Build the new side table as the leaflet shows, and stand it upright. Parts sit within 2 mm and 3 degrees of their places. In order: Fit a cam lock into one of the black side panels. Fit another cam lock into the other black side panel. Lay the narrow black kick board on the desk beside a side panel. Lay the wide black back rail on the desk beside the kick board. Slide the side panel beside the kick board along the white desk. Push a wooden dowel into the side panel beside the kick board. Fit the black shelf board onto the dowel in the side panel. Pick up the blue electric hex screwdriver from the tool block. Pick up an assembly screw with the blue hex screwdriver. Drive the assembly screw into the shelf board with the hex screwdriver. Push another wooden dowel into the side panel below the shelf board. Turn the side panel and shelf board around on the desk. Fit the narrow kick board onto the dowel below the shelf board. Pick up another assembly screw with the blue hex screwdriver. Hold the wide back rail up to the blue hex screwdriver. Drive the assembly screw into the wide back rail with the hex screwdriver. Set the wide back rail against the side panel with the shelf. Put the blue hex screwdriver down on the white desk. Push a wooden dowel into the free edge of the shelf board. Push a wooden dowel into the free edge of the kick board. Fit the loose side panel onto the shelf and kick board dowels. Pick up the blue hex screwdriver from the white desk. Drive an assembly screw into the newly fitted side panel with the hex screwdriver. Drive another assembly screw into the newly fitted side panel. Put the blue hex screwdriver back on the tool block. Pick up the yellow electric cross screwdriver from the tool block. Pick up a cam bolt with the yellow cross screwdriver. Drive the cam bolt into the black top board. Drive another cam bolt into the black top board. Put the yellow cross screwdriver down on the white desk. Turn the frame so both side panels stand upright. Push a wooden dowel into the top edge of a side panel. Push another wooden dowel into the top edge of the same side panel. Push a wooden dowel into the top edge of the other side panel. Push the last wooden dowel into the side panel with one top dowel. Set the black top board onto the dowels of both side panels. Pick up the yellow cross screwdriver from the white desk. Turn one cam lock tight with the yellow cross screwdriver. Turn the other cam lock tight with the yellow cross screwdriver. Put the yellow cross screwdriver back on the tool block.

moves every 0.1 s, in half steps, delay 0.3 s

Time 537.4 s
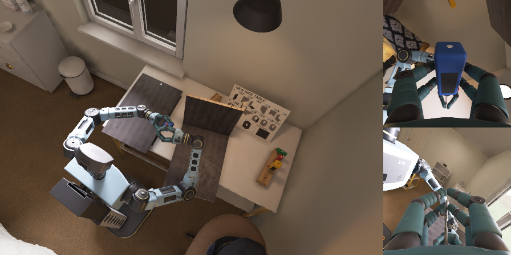C566 R482819377403498524521444580000t518493630i519507630m481509632r481490632e521868305 L492864404580476445536446576034t518527631i519477629m481476629r481527632e374869419

R517486536459498519500e488494539 L478510458459498519500
R517490536459498519500e485496541 L479508460459498519500
R515492534460498518500e485496538 L479504463460498518500
R513494531464498517500 L482502466464498517500
R509498526470498514500 L484500469472498513500
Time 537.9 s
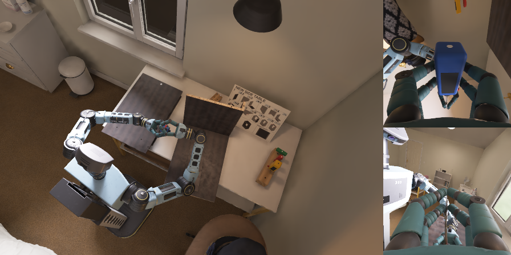C566 R486816385403491524525474593000t518493630i519507630m481508632r481489632e520865312 L488867397585473454540477588034t518527631i519477629m481476629r481527632e366873418

R505498519478498511500 L488498476479500510500
R503498510487500506500 L493498485487500506500
hold
hold
L497498497
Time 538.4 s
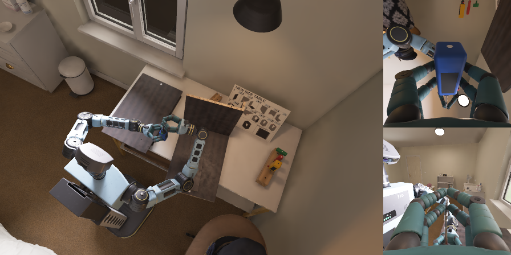C566 R489815391404486524525498597000t518493630i519507630m481509632r481489632e518864318 L485868391588473462540501592034t518527631i519477629m481476629r481527632e360877415

hold
hold
hold
R496500498
hold
